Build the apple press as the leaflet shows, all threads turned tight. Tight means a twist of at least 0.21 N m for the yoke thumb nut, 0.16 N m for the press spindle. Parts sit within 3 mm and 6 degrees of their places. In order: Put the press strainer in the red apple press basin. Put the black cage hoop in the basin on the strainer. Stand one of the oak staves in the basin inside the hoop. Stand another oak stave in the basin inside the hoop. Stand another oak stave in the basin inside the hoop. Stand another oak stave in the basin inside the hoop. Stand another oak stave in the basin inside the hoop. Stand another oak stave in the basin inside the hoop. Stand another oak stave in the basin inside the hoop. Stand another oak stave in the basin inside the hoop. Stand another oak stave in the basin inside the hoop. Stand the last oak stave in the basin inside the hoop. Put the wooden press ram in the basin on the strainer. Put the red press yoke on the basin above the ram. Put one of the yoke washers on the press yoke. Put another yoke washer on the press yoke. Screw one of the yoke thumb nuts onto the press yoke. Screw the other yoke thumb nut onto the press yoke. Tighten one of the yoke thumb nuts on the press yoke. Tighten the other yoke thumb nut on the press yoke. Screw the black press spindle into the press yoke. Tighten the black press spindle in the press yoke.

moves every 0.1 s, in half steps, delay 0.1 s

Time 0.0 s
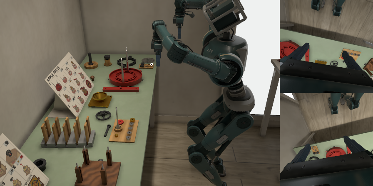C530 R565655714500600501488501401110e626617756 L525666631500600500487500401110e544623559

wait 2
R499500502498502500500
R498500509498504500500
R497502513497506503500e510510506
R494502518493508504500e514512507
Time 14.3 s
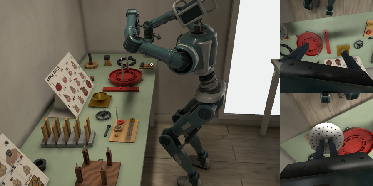C530 R511698740501600500470501405018e573635786 L487660674500600500455500411110e489624601

R390480440500488500500e406496425
R389488446500488500500
R388504448501488502500
R389522450499488503500
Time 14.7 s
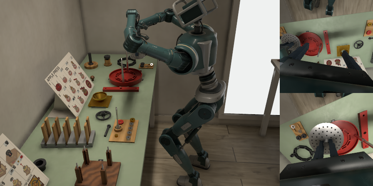C530 R488695727501600500479500402018e553634769 L487660674500600500455500411110e489624601

R403552456499488503500
R421578465501490502500
R448594479501492502500
R470596491501492502500
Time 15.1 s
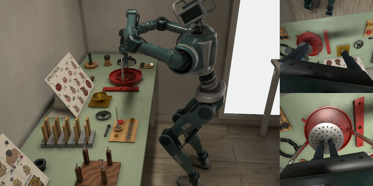C530 R469707718501600500486500401018e537644751 L487660674500600500455500411110e489624601

R488582500
R497560502
R499530503
R501510502
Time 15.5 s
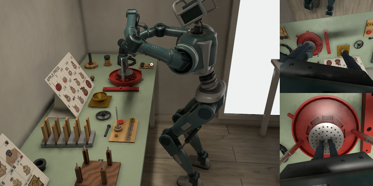C530 R467724718500600500489501401018e534655747 L487660674500600500455500411110e489624601

hold
hold
hold
R499506503498500501500
R499514503
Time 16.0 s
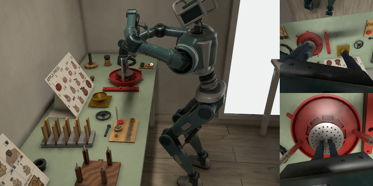C530 R467724718500600500489500401018e534655747 L487660674500600500455500411110e489624601

R502520503497500499500
R501520502497500499500
R501516502498500501500
R500514500
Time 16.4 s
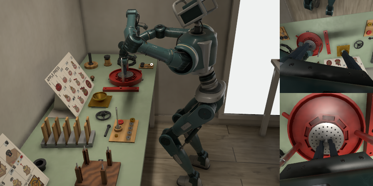C530 R467728718500600499489499401018e534657748 L487660674500600500455500411110e489624601

R500516500
R500516500
R500508500
hold
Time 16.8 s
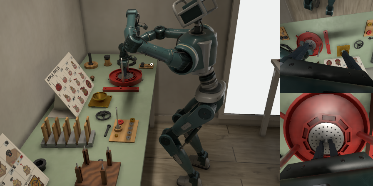C530 R467732718500600499489499401018e534659748 L487660674500600500455500411110e489624601

hold
R500500500500500500527
hold
hold
hold
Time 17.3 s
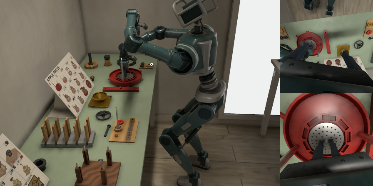C530 R467732718500600499489499401027e534659748 L487660674500600500455500411110e489624601

hold
hold
R500484500
R500456500
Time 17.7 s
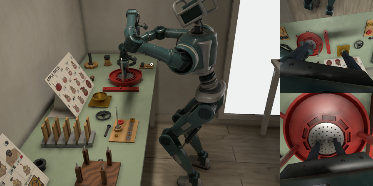C530 R467732718500600499489499401045e534659748 L487660674500600500455500411110e489624601

R500432500500516500500e505452504
R501420502500540500500e505450504
R500418504500558500500e508454505
R502424506500564500500e509456503
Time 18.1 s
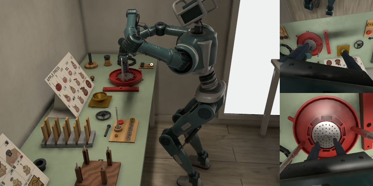C530 R467719718499600499476499403045e535651748 L487660674500600500455500411110e489624601

R502430506500564500500e510456501
R501436509500562500500
R503438512500562500500
R504442514498564501500
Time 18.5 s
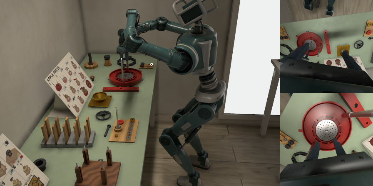C530 R467703720499600499434499425045e537642749 L487660674500600500455500411110e489624601

R504444517501564502500
R502446518500564500500
R502450522500564500500
R505454526500562500500
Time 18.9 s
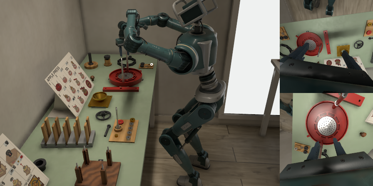C530 R468691723499600500407499463045e539635749 L487660674500600500455500411110e489624601

R507456529501562502500
R508458531501564502500
R507462533500564500500
R505468537500564500500
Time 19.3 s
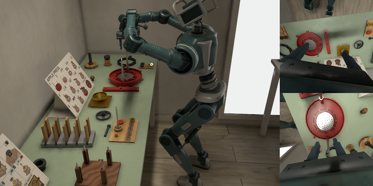C530 R469681729499600501400499509045e542630751 L487660674500600500455500411110e489624601

R507474541498562501500
R508478542498562501500e515482512
R510484546500564500500
R509488547501564502500
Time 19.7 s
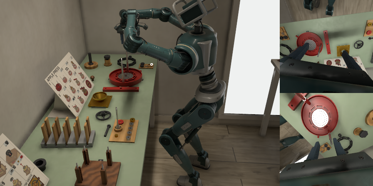C530 R471676738499600500415499553045e544627753 L487660674500600500455500411110e489624601

R509494547501562502500
R509498547500562500500
R509502547500564500500
R510504548500564500500
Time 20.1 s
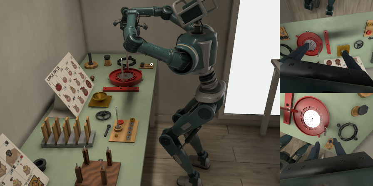C530 R473674748499600501449499586045e547625756 L487660674500600500455500411110e489624601

R509506547500562500500
R509510547500562500500
R510514546501564502500
R509516544501564502500
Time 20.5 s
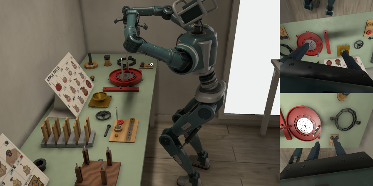C530 R475675758500600501493499600045e549626760 L487660674500600500455500411110e489624601

R508518545501562502500
R507522543498562501500e506504510
R508524542498564501500
R507526541501564502500
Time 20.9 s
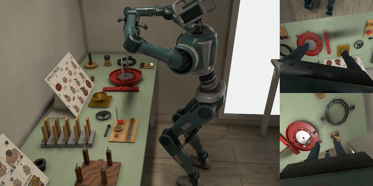C530 R477680768500600500539499592045e551627764 L487660674500600500455500411110e489624601

R508532538500562500500
R507538536500562500500e504524521
R506542534501562502500
R506546532501562502500
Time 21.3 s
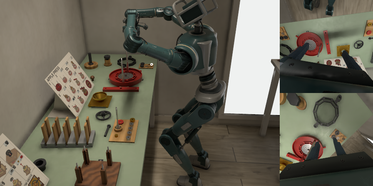C530 R478687777501600500581499559045e553631768 L487660674500600500455500411110e489624601

R505548530500564500500
R505550526500564500500e501532516
R502556522501564502500
R503560519501562502500
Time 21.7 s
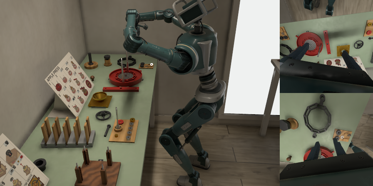C530 R479698783501600500599499516045e553637771 L487660674500600500455500411110e489624601

R503564515501562502500
R502568511498564501500e498540511
R501574509498562501500e497546509
R500580507501558502500
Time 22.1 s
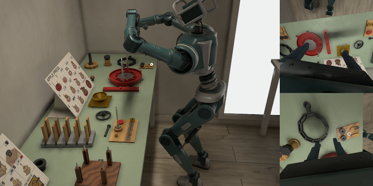C530 R480710786500600500597499475045e553643773 L487660673500600500455500411110e489624601

R499562503501542502500
R500530500500520500500
hold
hold
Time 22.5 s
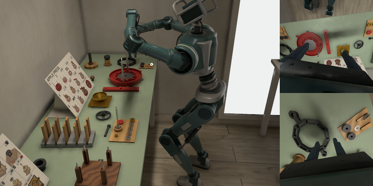C530 R480723787500600500585500447045e551649773 L487660674500600500455500411110e489624601

hold
hold
R500520500
R500538500
R500532500
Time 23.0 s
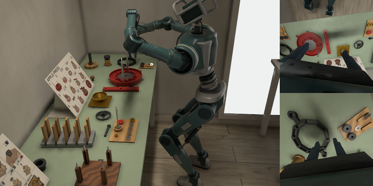C530 R480725786500600500585499447045e551650773 L487660673500600500455500411110e489624601

hold
hold
hold
hold
R503520498
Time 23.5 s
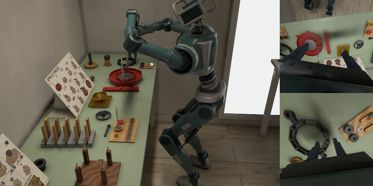C530 R480728787500600500585500447045e551652773 L487660674500600500455500411110e489624601

R506538498499502503500
R507546500
R503540501
R500532500
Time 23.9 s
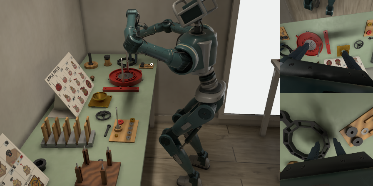C530 R481735786499600499584500446045e551655774 L487660674500600500455500411110e489624601

R499522498
hold
R500502500
hold
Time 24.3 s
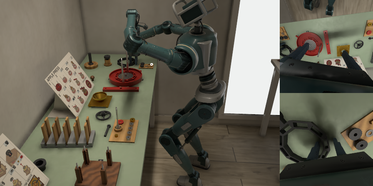C530 R481739786499600500584500446045e551658773 L487660674500600500455500411110e489624601

hold
R500500500500500500460
R500500500500500500460
R500500500500500500460
R500500500500500500465
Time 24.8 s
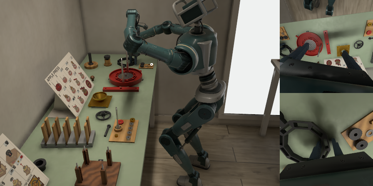C530 R481739786499600499584500446031e551658773 L487660674500600500455500411110e489624601

hold
hold
R500496500 L498500497
R500472500 L488500477
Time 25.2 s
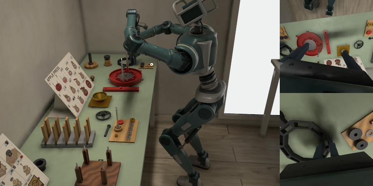C530 R481739786499600499584500446020e551658773 L487660673500600500455500411110e489624600

R500440500 L478500455
R497406499501500502500 L472500437
R500388500501498502500 L468498432
R499380498501496502500 L472500442
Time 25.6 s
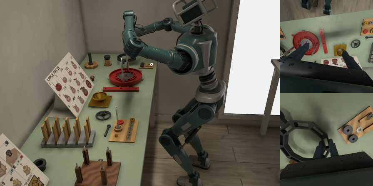C530 R481726786500600499584499446019e552652774 L482660664500600500455500411110e490627593

R500378493 L479500456500500500500
R501378487501496502500 L489500476
R501380480
R499384469500496500500e506442480
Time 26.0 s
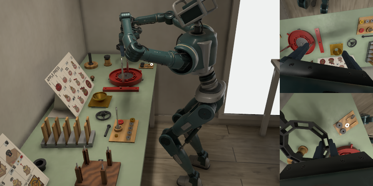C530 R481700784500600499586500449019e555639774 L478660656500600500455500411110e491631586

R499390458500496500500e502442473
R500398441501496502500
R503410427501496502500
R504428410501496502500
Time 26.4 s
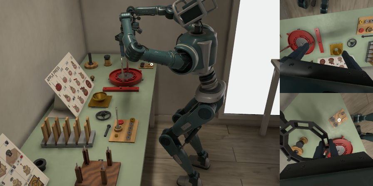C530 R481678774500600499587499451019e556628769 L478660656500600500455500411110e491630586

R503446398501496502500
R501468387500494500500
R502486385
R502500382501496502500
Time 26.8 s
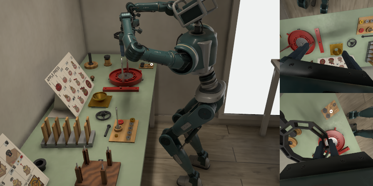C530 R482668751501600499589498454019e556619763 L478660656500600500455500411110e491630586

R502504382499496503500
R502508382499496503500
R503516386
R502526399501496502500
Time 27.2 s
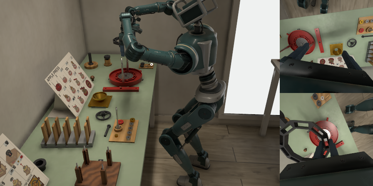C530 R483670726501600498590499457019e553616755 L478660656500600500455500411110e491630586

R500536419
R501542454
R500542486
R500526500
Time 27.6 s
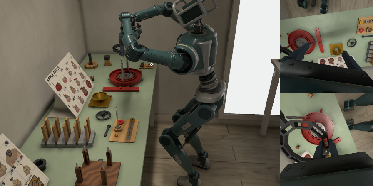C530 R483678711501600499591498458019e548617749 L478660656500600500455500411110e491630586

R499506503
hold
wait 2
R500500496500498504500
R499504491502498506500
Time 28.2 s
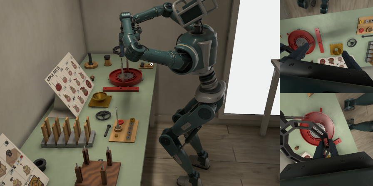C530 R483680712501600498591498458019e547618749 L478660656500600500455500411110e491630586

R500508493e500494493
R501514497502500503500e500496496
R500520500e496504500
R500524500e495508503
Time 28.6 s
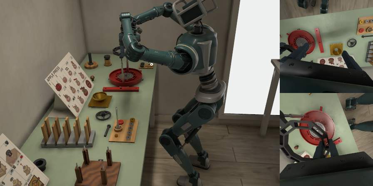C530 R483683710499600499591501459019e547619749 L478660656500600500455500411110e491630586

R498528501e494508502
R498526501e496506500
R500522500
R502514499
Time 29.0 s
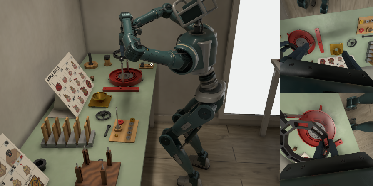C530 R483689710499600499591501459019e546621749 L478660656500600500455500411110e491630586

R500506500
hold
hold
hold
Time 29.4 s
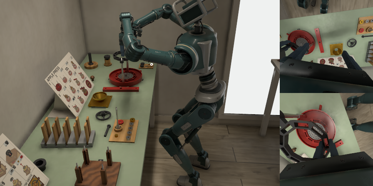C530 R483691710499600499591501459019e546621750 L478660656500600500455500411110e491630586

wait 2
R500498500
R502500499
R502504499
R500508500
R500510500
R500508500
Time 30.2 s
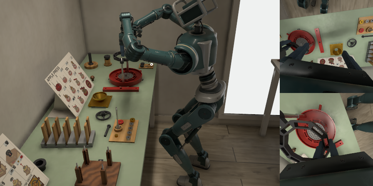C530 R483693710499600499591501459019e546621750 L478660656500600500455500411110e491630586

hold
hold
hold
R497524499
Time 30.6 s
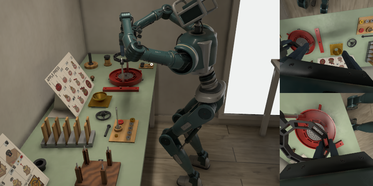C530 R483694710499600499591501459019e546622750 L478660656500600500455500411110e491630586

R497552499500500500500
R500568500
R500560500
R500544500
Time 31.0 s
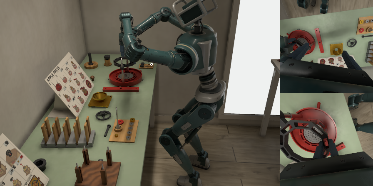C530 R483707710500600499591500459020e542628750 L478660656500600500455500411110e491630586

R499528498
R500518500
R500512500
hold
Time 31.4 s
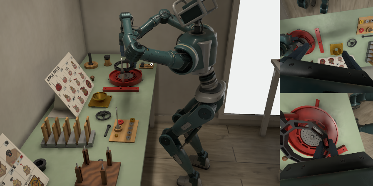C530 R483712710500600499591500459019e541630750 L478660656500600500455500411110e491630586

hold
R500498500
hold
R500500500500500500525 L500500500500500500460
L500500500500500500460
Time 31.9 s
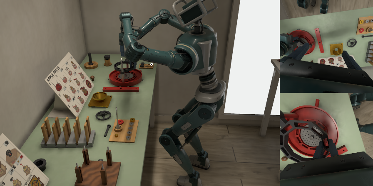C530 R483712710500600499591500459020e541630750 L478660656500600500455500411110e491630586

L500500500500500500460
L500500500500500500460
L500500500500500500460
L500500500500500500460
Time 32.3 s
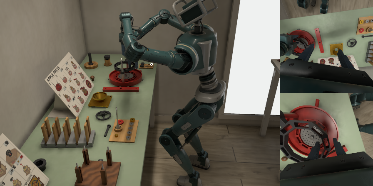C530 R483712710500600499591500459044e541631750 L478660656500600500455500411074e491630586

L500500500500500500465
hold
hold
hold
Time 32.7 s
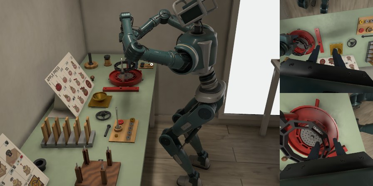C530 R483712710500600499591500459044e541630750 L478660656500600500455500411038e491630586

R500496500 L498500497500496500500
R500472500 L488506474499478498500
R502444506 L479512452500456496500e515510464
R515426531 L474514441500444496500e520512456
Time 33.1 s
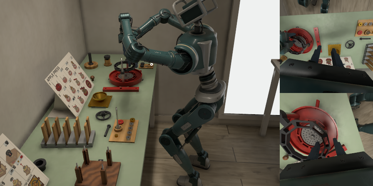C530 R483708710500600499591500459044e542629750 L476661652501600499465500406034e492631585

R530422557 L473514444498438494500
R537424576 L475514447500436493500
R540428584 L476514449501436494500
R541430586502502499500 L477512450501438494500
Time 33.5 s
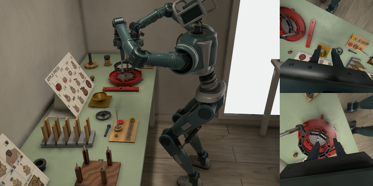C530 R490690725499600499591500459044e555619762 L470664639506600502517501401034e496636574

R542434587 L478512455501438494500
R543436589 L477512457501436494500
R544436591501500497500 L477512457501436494500e521512470
R544436591 L478510459504436495500
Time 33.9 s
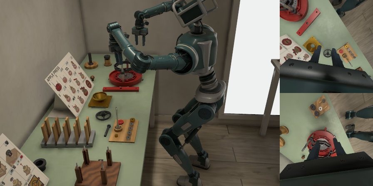C530 R500676744499600499591500458044e569615772 L465667629508599506560500420034e500640568

R541438590 L480510461505438497500
R540442584 L480510461505438497500
R536448574 L478510462505436497500
R528460558e534492509 L478510462505436497500
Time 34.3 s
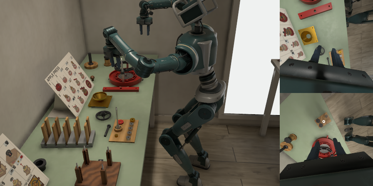C530 R507665760500600499591500458044e579614777 L461669622507599513587500451034e503643563

R519472540 L478510462506438498500
R509486521 L478510462504438500500
L479510464504436500500
L477510465506436501500
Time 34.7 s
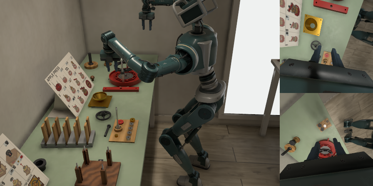C530 R511660768500600500591500458044e584614779 L456671614501598519600500496034e507647558

L478510462506436501500
L478508462506438501500
L478508462507438503500
R500500500 L475510461505436504500
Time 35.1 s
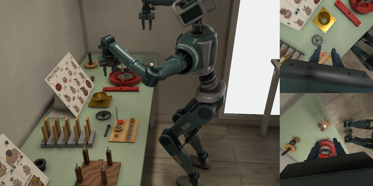C530 R511660768500600500591500458044e584614779 L451673606490597521591500542034e511651554

L477510460505436504500
L477510460505436504500
L478510459503436505500
L477510460503436505500
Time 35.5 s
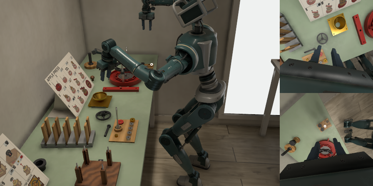C530 R511660768500600500591500458044e584614779 L446675597478596517561500579034e516655551

L477510457502436506500
L476510456502438506500
L478510455502438506500
L478510455500436504500
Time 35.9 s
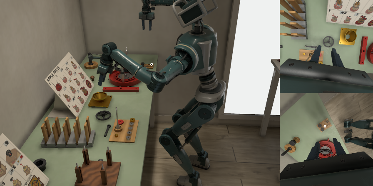C530 R511660768500600500591500458044e584614779 L441677588468595506519500598034e518657550

L479512456499436506500
L480512454499436506500
L480512451499436506500
L480512451497436507500
